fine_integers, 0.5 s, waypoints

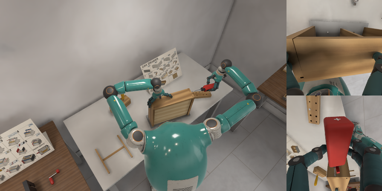R 453 -391 275, -2 26 -97, -98 -19 -3, 34, tips 0 -22 142, 12 30 148, -12 30 148. L 377 20 264, 4 -18 -98, 18 -97 18, 126, tips 0 92 134, 12 -91 135, -12 -90 136. Base. Camera -394 236 1403, 59 -7 -80, -14 -99 -2
45305,-39133,27499,-22755,18708,2711,3443,0,-2184,14202,1151,2975,14777,-1151,2962,14759,37655,1955,26443,29464,2721,291,12610,0,9217,13428,1152,-9080,13534,-1151,-8965,13556,0,0,0

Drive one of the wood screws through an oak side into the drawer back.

45168,-37806,27479,-22814,18607,3113,1974,0,1578,11997,1151,-1046,12961,-1151,-1070,12921,37743,1073,26371,29398,2657,297,12610,0,9015,13563,1152,-7286,14482,-1152,-7366,14455,-3,2,3
